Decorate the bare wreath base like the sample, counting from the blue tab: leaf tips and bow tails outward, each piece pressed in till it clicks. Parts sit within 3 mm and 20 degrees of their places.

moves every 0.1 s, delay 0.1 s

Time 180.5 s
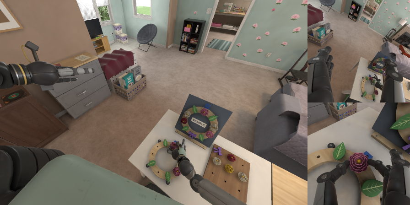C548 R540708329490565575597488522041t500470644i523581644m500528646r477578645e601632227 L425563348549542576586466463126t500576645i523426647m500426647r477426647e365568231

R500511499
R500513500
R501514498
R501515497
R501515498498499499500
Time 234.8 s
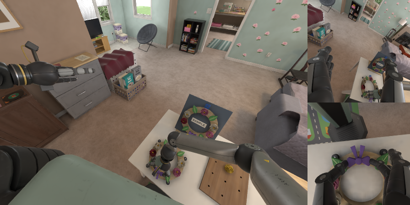C548 R510704289482596481420496560051t500465644i523578645m500534646r477578645e588608279 L425563348549542576586466463126t500576645i523426647m500426647r477426647e365569230

Ri500518489m500454479r500518489
Ri500515489r500515489
Ri500510492r500510492
Rr500507495
hold
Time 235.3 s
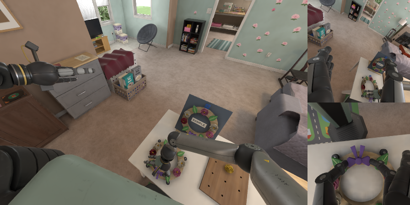C548 R510704289482597481420496560051t500465644i523602630m500534646r477601630e588608279 L425563348549542576586466463126t500576645i523426647m500426647r477426647e365569230

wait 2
R500502500
R499503502
R498504501
R499504500
R500505500
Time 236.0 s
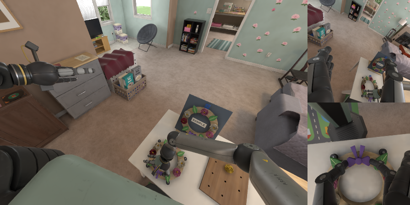C548 R510704289482596481420496560051t500465644i523603628m500534646r477604628e587608280 L425563348549542576586466463126t500576645i523426647m500426647r477426647e365569230

R501506499
R501506498
R501505499
hold
R500502499
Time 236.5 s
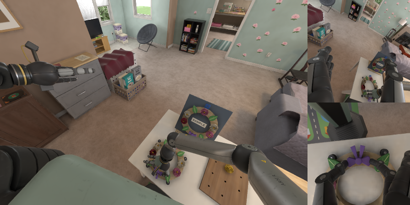C548 R510707290482597481420497560051t500465644i523603628m500534646r477604628e586609279 L425563348549542576586466463126t500576645i523426647m500426647r477426647e365569230

hold
hold
R500503499t500524494m500464487
R500505499t500508499m500487498
R501505499t500499500m500500501
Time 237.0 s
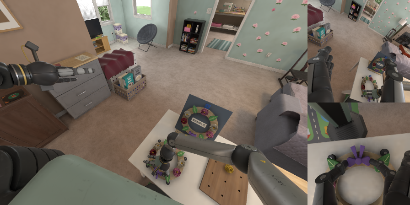C548 R510708290482597481420496560051t500465644i523603628m500534646r477604628e586610279 L425563348549542576586466463126t500576645i523426647m500426647r477426647e365569230

R501503499m500501500
Rt500499500
hold
Rt500497500m500502500
Rt500496500m500503500
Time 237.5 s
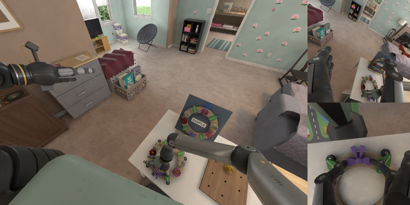C548 R510709289482596481420496560057t500462645i523603628m500537647r477604628e586610279 L425563348549542576586466463126t500576645i523426647m500426647r477426647e365569230

R500500499t500496500m500503500
R500498499
R501494499m500501500
R501492500t500499500
R501493500
R501495499i500499500
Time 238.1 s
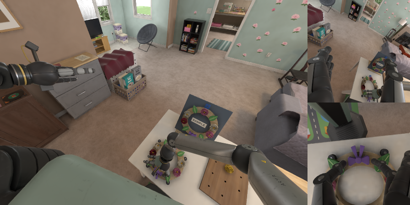C548 R510707290482597481420496560062t500459645i523603628m500539647r477604628e586609279 L425563348549542576586466463126t500576645i523426647m500426647r477426647e365569230

R501497498r500499501
hold
R500501499i500501500
Ri500499501
Rt500502500i500500501m500498500
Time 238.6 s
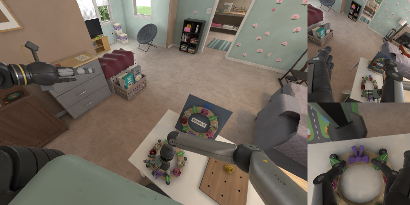C548 R510705290482597481420496560062t500459645i523603628m500539647r477603629e587609279 L425563348549542576586466463126t500576645i523426647m500426647r477426647e365569230

Rt500505500m500495500
Rt500509500m500491500
Rt500511500m500489500
Rt500512500m500488500
Rt500508500m500493500
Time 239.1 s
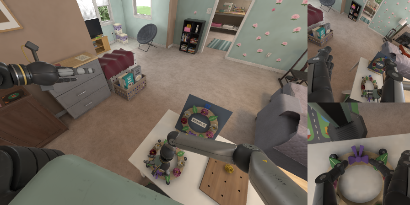C548 R510705290482597481420496560048t500466645i523601631m500532647r477603629e587609279 L425563348549542576586466463126t500576645i523426647m500426647r477426647e365569230

Rt500508498i500500499m500487497r500498502
Rt500501500i500501499m500499500r500499500
Rt500503500i500502498m500498500
Rt500506499i500502498m500492498
Rt500517495i500499500m500475490r500499501
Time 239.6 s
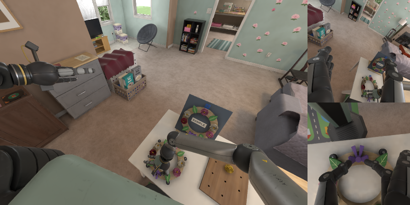C548 R510705290482596481420496560030t500474644i523600632m500522646r477600632e587609279 L425563348549542576586466463126t500576645i523426647m500426647r477426647e365569230

Rt500501501i500503497m500501501r500504496
Ri500503498r500503497
Ri500506495r500504496
Ri500504496r500502498
hold
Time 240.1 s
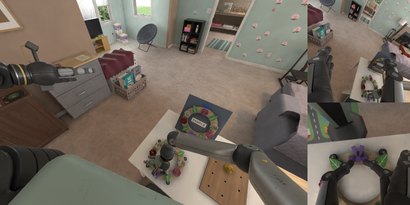C548 R510705290482597481420496560023t500478645i523600632m500519646r477597634e587609279 L425563348549542576586466463126t500576645i523426647m500426647r477426647e365569230

Ri500501499r500502498
hold
R500506497
R500511496
R500513497
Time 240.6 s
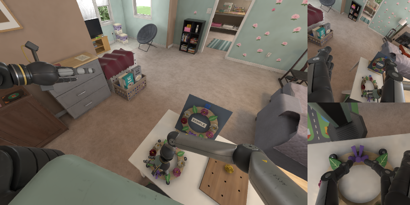C548 R510706289482597481420496560026t500477645i523603629m500521647r477595635e587609279 L425563348549542576586466463126t500576645i523426647m500426647r477426647e365569230

R500516497m500501500
R501517497
R501516497r500507494
R501511497t500504499i500498502m500493499r500506495
R501506497t500510498i500495505m500484496r500503498
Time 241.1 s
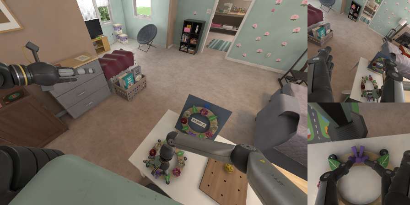C548 R509707290482597481420497560027t500477644i523602629m500521645r477596635e585609280 L425563348549542577586466463126t500576645i523426647m500426647r477426647e365569231

R501500497t500516495i500494505m500475491r500498502e504497501
R500495498t500515495i500494505r500494504
R500495498t500494503i500504496m500514505r500504496
Rt500489504r500504496
hold
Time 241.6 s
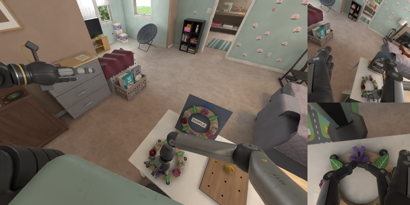C548 R510705289482597481420497560000t500488641i523597634m500502639r477594637e587608279 L425563348549542576586466463126t500576645i523426647m500426647r477426647e365568230

hold
R501493499
R501484499t500495500m500504500
R500473500t500492500m500507500
R501465499t500490500m500510500e507478513
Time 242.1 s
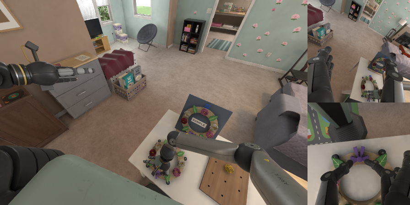C548 R510701289481596481420496560028t500477645i523602629m500522647r477595635e588607280 L425563348549542576586466463126t500576645i523426647m500426647r477426647e365569230

R503460495t500489500m500511500e510468517
R507461488t500488500m500512500e513463517
R516466475t500487500m500512500e521468507
R526475462e529471499
R529486456t500494500e530482491
